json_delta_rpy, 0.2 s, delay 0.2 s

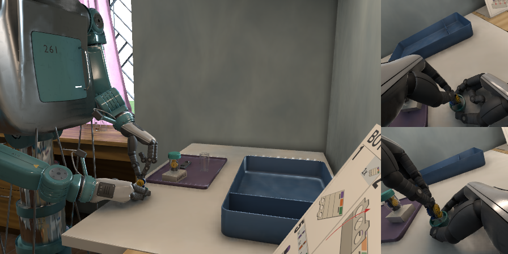R 385 -33 11, 19 89 -41, 98 -20 3, 21, tips 16 21 124, 15 70 126, 7 44 67. L 386 -25 70, 6 -26 -96, -98 -20 -1, 0, tips 15 -38 125, 16 -55 125, 6 -43 75. Base. Camera 754 -732 326, -30 94 -17, 95 30 0

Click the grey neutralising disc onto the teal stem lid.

{"right": {"grip": 0.06}, "left": {"position": {"x": -0.2, "y": 0.0, "z": -1.3}}}
